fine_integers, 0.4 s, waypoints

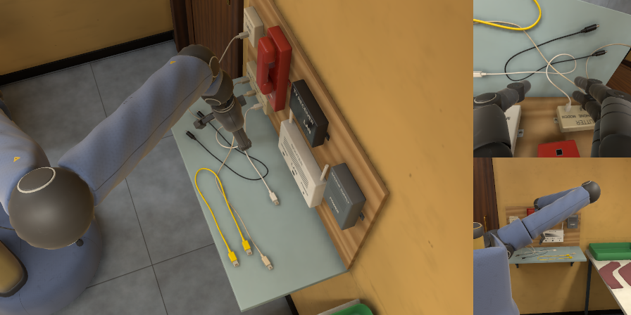R 513 -661 105, 30 4 -95, 40 90 17, 80, tips 0 -52 177, 15 51 178, -15 51 178. Base. Camera -102 -1177 1238, 41 34 -85, 64 -77 0
51325,-66147,10455,6161,27809,1560,8009,0,-5178,17664,1517,5055,17774,-1517,5108,17823,0,0,0

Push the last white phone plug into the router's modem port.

47749,-75365,8843,7486,27798,1768,7963,0,-5161,17625,1517,5009,17765,-1517,5064,17818,7,-5,3
